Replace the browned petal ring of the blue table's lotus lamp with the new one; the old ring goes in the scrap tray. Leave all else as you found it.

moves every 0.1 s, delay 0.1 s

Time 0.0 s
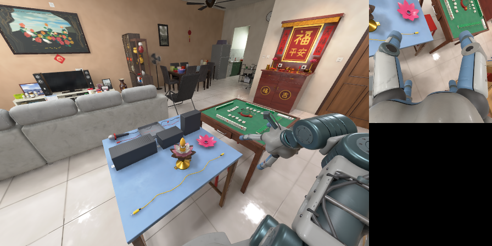C531 R581587347515573567593513465160t500407658i593500658m500593658r407500658e536567255 E477531

hold
R500497500
R500491500e500491500
R500483500e500482500
R500476500e501477500
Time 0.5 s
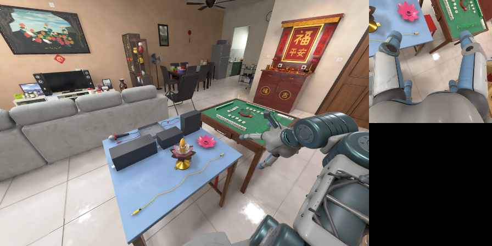C531 R581587347515573567593513465160t500407658i593500658m500593658r407500658e536568255 E477531

R500474500e503477500
R500476500e502478500
R500479500e500479500
R500480500e499480500
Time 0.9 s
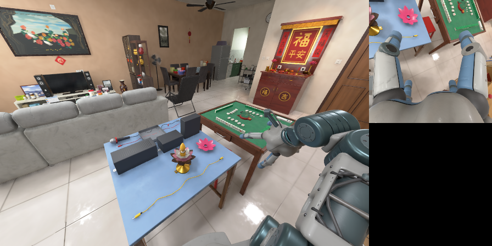C531 R581586347515573566593513465160t500407658i593500658m500593658r407500658e537567255 E477531

R500484500e497481500
R500491500e495487500
hold
hold
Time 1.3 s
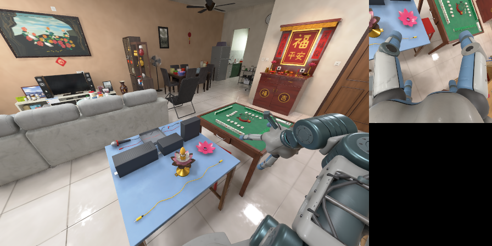C531 R582588347515573567593513465160t500407658i593500658m500593658r407500658e536567255 E477531

hold
hold
hold
B500500494
B501500481
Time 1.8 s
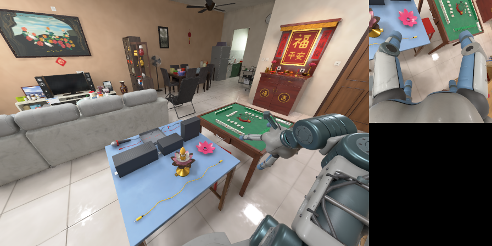C531 R582588347515573567593513465160t500407658i593500658m500593658r407500658e536567255 E477531

B502500465
R500500500 B503500451
B504500440
R501500499 B504500433
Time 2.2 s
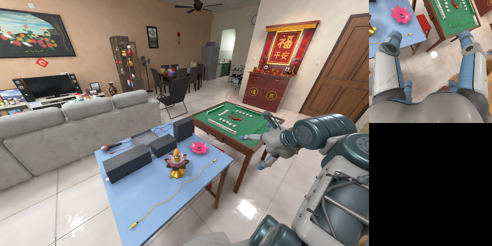C531 R582588347515573567593513465160t500407658i593500658m500593658r407500658e536567255 E477531

B504500430
B504500430
B504500433
B504500440
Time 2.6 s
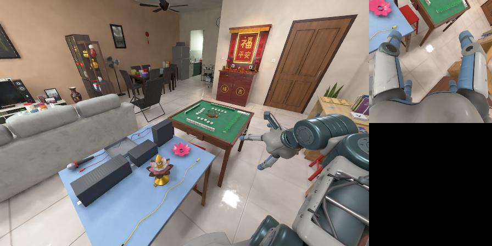C531 R582588347515573567593513465160t500407658i593500658m500593658r407500658e536567255 E477531

B503500450
B502500463
B501500478
R499500501 B503500493
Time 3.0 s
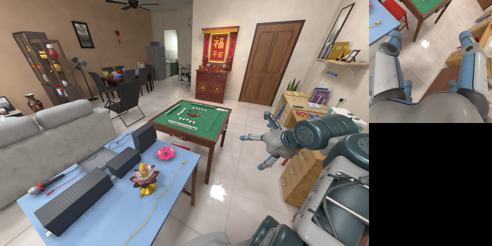C531 R582588347515573567593513465160t500407658i593500658m500593658r407500658e536567255 E477531

B511500503
B525500509
B539500512
B550501513
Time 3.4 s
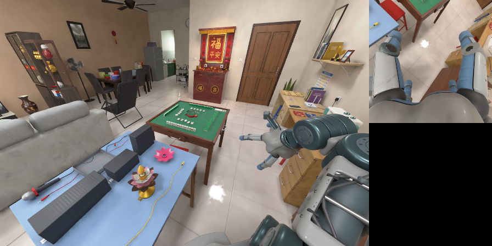C531 R581587347515573567593513465160t500407658i593500658m500593658r407500658e536567256 E477531

B555501514
B554501513
B549501511
B539500510
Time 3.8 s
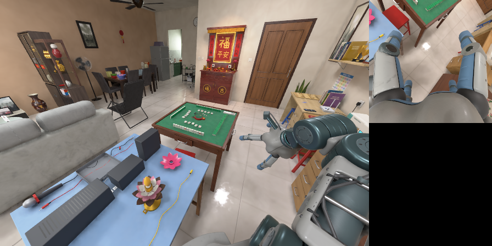C531 R582588347515573566593513465160t500407658i593500658m500593658r407500658e536567255 E477531

B526500506
hold
hold
hold
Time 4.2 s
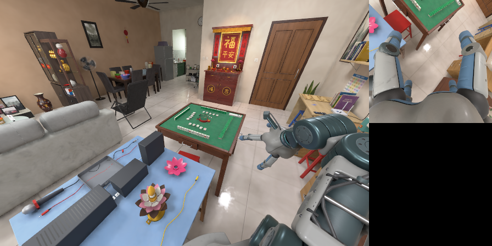C531 R582588347515573566593513465160t500407658i593500658m500593658r407500658e536567254 E477531

hold
hold
hold
hold
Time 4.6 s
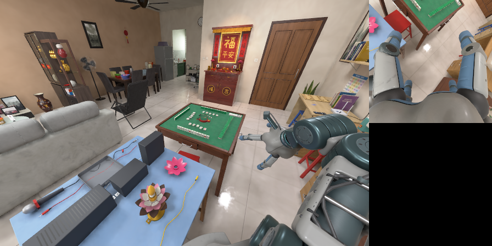C531 R582588347515573567593513465160t500407658i593500658m500593658r407500658e536567255 E477531

hold
E502502
E519515
E548539
E579563
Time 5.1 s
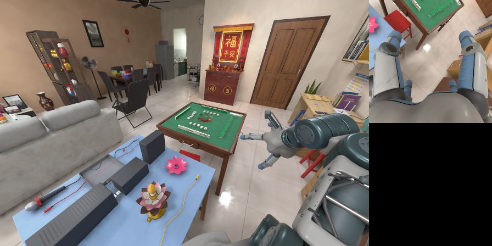C532 R584587345516573566592513463160t500407658i593500658m500593658r407500658e536566254 E478532

E597579
E596578
E574560
hold
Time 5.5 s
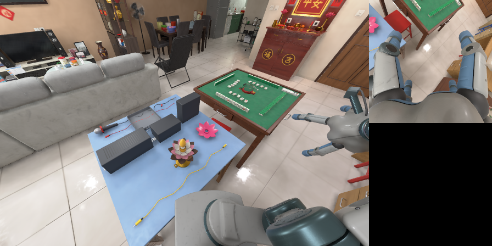C549 R621580309539573556573513433160t500407658i593500658m500593658r407500658e544559241 E499549

hold
hold
hold
hold
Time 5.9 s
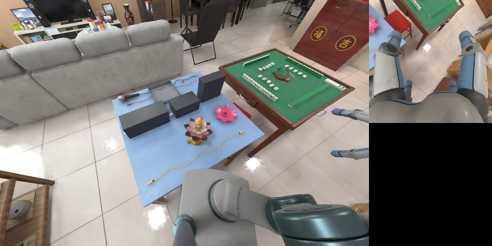C556 R632578292547573550562513423160t500407658i593500658m500593658r407500658e546557236 E508556

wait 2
R500500501
R499501505500499501500
R497503512500498503500
R494506522501497505500
R490508532501495507500e514496497
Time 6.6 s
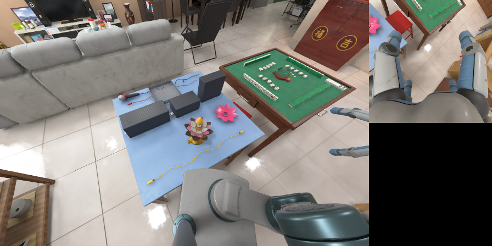C556 R631578295545574550563514424160t500407658i593500658m500593658r407500658e547556236 E508556

R485511541500494509500e519495496
R479514548499493511500e524494500
R471517554498491512500e527493506
R461519559497490513500e529493511
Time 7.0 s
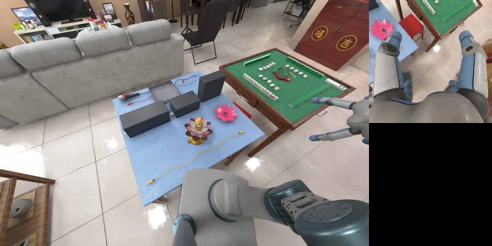C556 R624583311530579553567522429160t500407658i593500658m500593658r407500658e555554236 E508556

R451522560494490513500e531493517
R441524558491489513500e530492523
R431526554489489511500e527492530
R423526547488489509500e522493536
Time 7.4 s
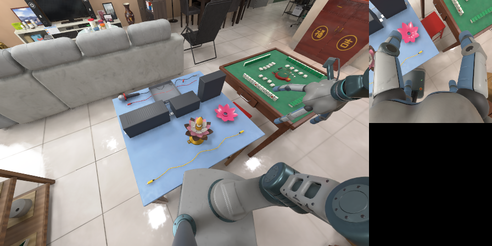C556 R603592335506588548571529437160t500407658i593500658m500593658r407500658e568551244 E508556

R417527538487489507500e517494541
R414527527486489505500e510495544
R414525517486489502500e502495545
R417523507486490499500e495496544
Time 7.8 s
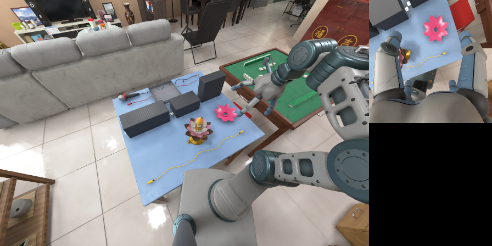C556 R568604351491595529578525443160t500407658i593500658m500593658r407500658e575548261 E508556

R423521498488491497500e490497540
R432519491490492496500
R441516487491492496500
R451514486493493495500
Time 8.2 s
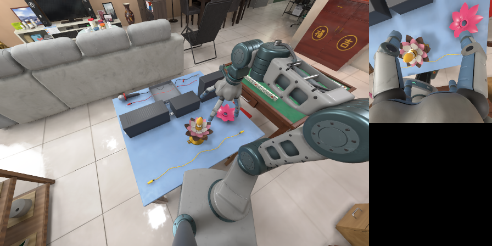C556 R535614350493599509586511450160t500407658i593500658m500593658r407500658e571547278 E508556

R462511487495495496500
R472507488497496497500
R483504492498497498500
R492502496
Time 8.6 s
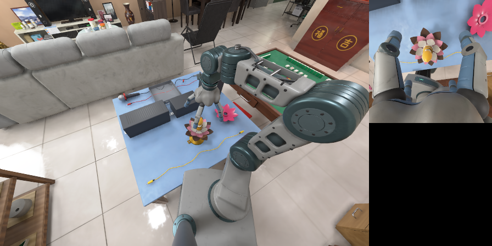C556 R518618344499600501590501456160t500407658i593500658m500593658r407500658e564546287 E508556

hold
hold
hold
hold
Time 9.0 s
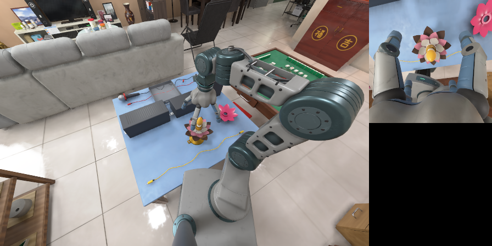C556 R516619343500600500591500458160t500407658i593500658m500593658r407500658e563546288 E508556

R501509500t500512500i488500500m500488500r512500500
R501517500
R501521500t500511499i489500499m500489499r511500499
R501521500t500510499i490500499m500490499r510500499
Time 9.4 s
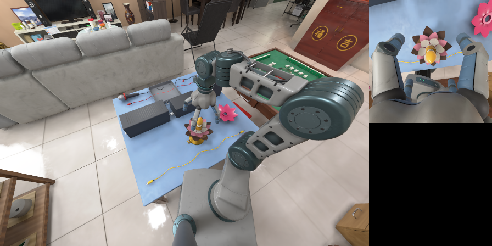C556 R516623343500600500590500457149t500416658i585500658m500585658r415500658e562546288 E508556

R501521499t500512500i489500500m500489500r511500500
R501521499t500513500i488500500m500488500r512500500
R501520500t500513500i488500500m500488500r512500500
R501517500t500512500i488500500m500488500r512500500
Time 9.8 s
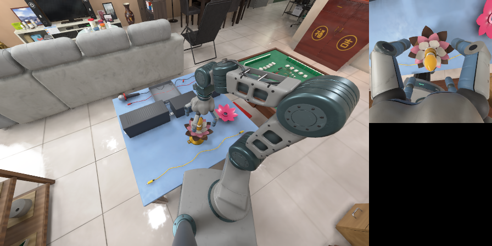C556 R517632342500600500591500458123t500430657i572500658m500572658r428500658e561546290 E508556

R500510500t500512500i488500500m500488500r512500500
R500504500t500512500i488500500m500488500r512500500
Rt500512500i488500500m500488500r512500500
Rt500512500i488500500m500488500r512500500
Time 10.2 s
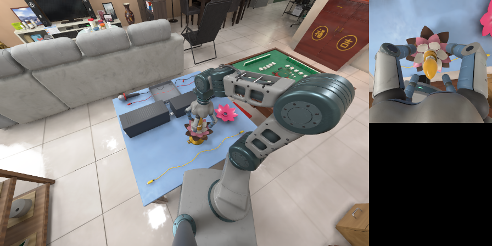C556 R517637343500600500591500457093t500446657i558500658m500558658r442500658e560546291 E508556

Rt500512500i488500500m500488500r512500500
Rt500512500i488500500m500488500r512500500
Rt500512500i488500500m500488500r512500500
Rt500512500i487500500m500487500r513500500
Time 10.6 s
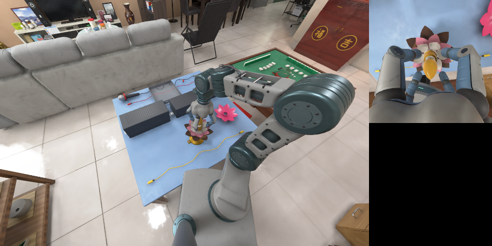C556 R517637343500600500591500457064t500461657i544500658m500544658r456500658e561546291 E508556

Rt500512500i487500500m500487500r513500500
Rt500512500i487500500m500487500r513500500
Rt500505500i487500500m500487500r513500500
Rt500501499i497500499m500497499r503500499
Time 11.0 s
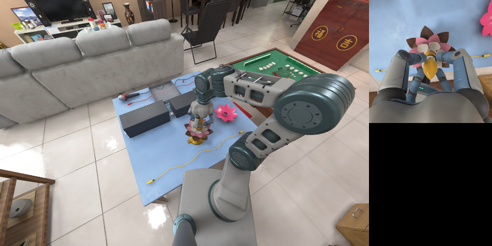C556 R517637343500600500591500457034t500476658i529500658m500529658r471500658e561546291 E508556

Rt500505497i495500497m500494496r506500496
Rt500511494i488500493m500486492r514500492
Rt500515493i481500490m500479489r521500489
R500499500500495500500i483500491m500480490
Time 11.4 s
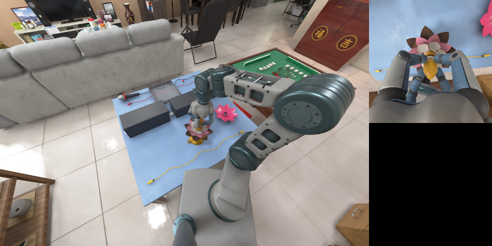C556 R517637343500600500591500457030t500477657i523500656m500526657r474500657e561546291 E508556

R500498500500475500500t500511495i487500493m500484492r516500492
R501498500500454500500t500509496i490500495m500486494r514500494
R501498500500445500500t500511495i488500494m500484492r516500492
R501498500500443500500t500513494i485500493m500482491r519500491
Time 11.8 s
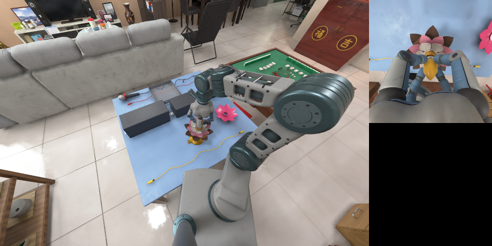C556 R517637343500600500600500491029t500478657i523500656m500525657r474500657e561546291 E508556

R501498500500443500500i484499492m500481490r520499490
R501498500500443500500r520499490
R502498501500443500500r520499490
R502498501500444500500
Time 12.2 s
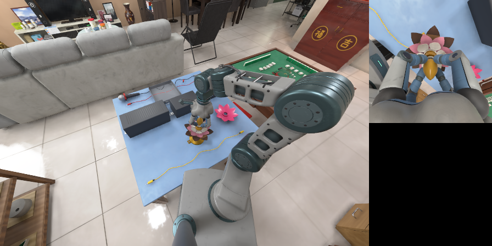C556 R517637342500600500574500568028t500478656i523500656m500525656r475500657e561546292 E508556

R502498501500444500500
R502498502501444500500
R501498502501443500500
R501498503500444500500
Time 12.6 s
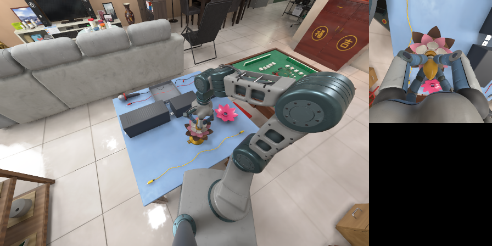C556 R517637342500600500499500600028t500478657i523500656m500525656r475500656e562546292 E508556

R501498503500444500500
R501498503501444500500i485499492r519499490
R500498503501443500500i485499492r519499490
R500498503500443500500i485499492r519499490
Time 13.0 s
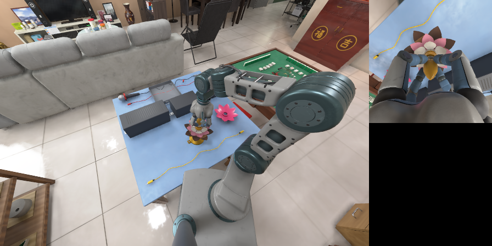C556 R517637342500600500425500567028t500478657i523500656m500525656r475500656e562546292 E508556

R500498503500444500500i485499493r519499491
R499498503500444501500i484499493r519499491
R499498503501443501500i484498493r519498491
R499498502501443501500i484498493r519498491
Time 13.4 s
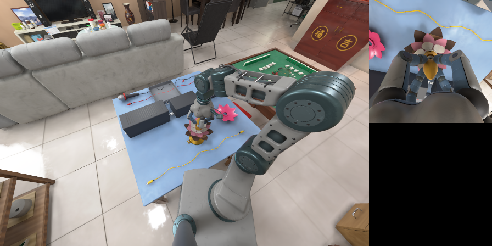C556 R517637342500600499401500490028t500478656i523500656m500525656r475500656e562546293 E508556

R499498502501444500500i484498492m500480490r519498490
R498498502500444500500i485498492r519498490
R498498502500443500500i485498492r519498490
R498498501501443501500i485498492r519498490
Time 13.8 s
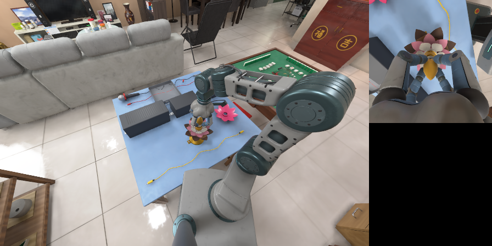C556 R517637342500600499441500420028t500478656i523500656m500525656r475500656e562546293 E508556

R499498501501443501500t500513494i485498493r519498491
R499498501500448500500i485498493r519498491
R499498500500469500500i485498493r519498491
R499498500500489500500i485498493r520498490
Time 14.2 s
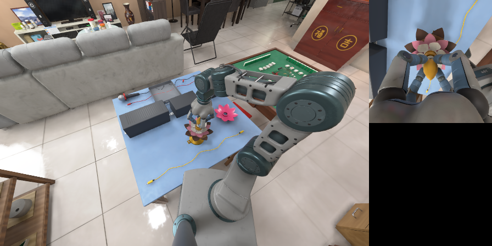C556 R517636343500600500518500402028t500478656i523500656m500525656r475500656e562546293 E508556

Ri485498493r519498490
Rt500511495i488498495m500484492r516498492
Rt500506497i494498497m500491496r509498496
R499498500500498501500t500502499i498500499m500497499r503500499
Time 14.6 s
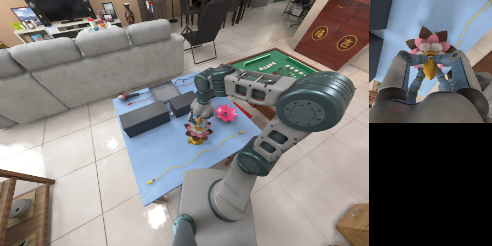C556 R517636343500600500527500404029t500478656i523500656m500526656r475500656e562546293 E508556

R499498500500497501500t500499500i501500500m500501500r499500500
R499498500500498500500t500497500i503500500m500503500r497500500
R499499500500504500500t500494500i505500500m500505500r495500500
R500500499500525500500t500489500i509500500m500508500r492500500
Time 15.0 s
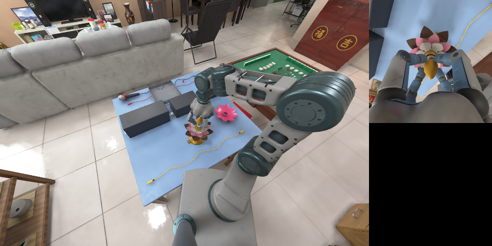C556 R517636343500600500530500404035t500475657i526500656m500529657r472500657e563546293 E508556

R501500499500546500500t500492501i509500501r494500501
R501500499500555500500i505500501m500503501
R500501499500556500500
R500500500500557500500m500499500
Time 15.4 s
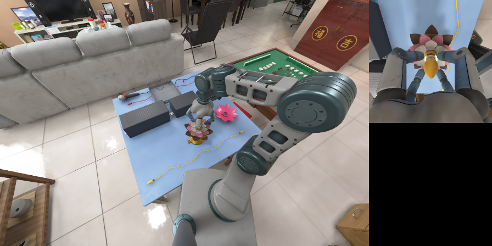C556 R517636342500600500466500406050t500466657i534500657m500535657r466500657e563546292 E508556

R500500500499557500500
R500500500499557500500e501501502
R500500500500556500500
R501500500500556500500t500499500
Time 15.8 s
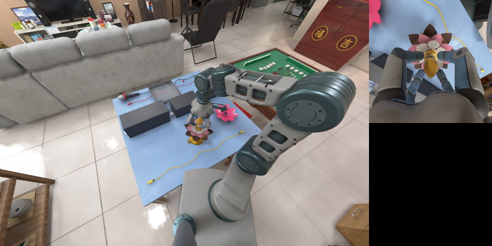C556 R517636342500600500407500463049t500466657i534500657m500534657r466500658e563546292 E508556

R500500500500557500500
R500500500500557500500
R501500500500556500500
R500500500500556500500
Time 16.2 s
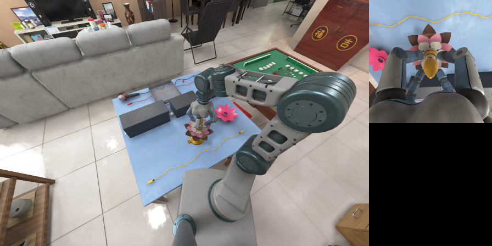C556 R517636342500600500410500544050t500465658i534500657m500534657r466500658e563546292 E508556

R499500500500557500500
R500500500500557501500
R501500500500556501500
R500499500500556500500
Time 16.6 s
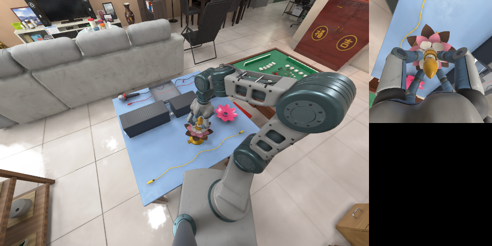C556 R517636342500600500472500596050t500465658i534500657m500534657r466500658e562546292 E508556

R500500500500557500500e501500502
R500500500500557500500
R501500500500556501500
R499500500500556501500
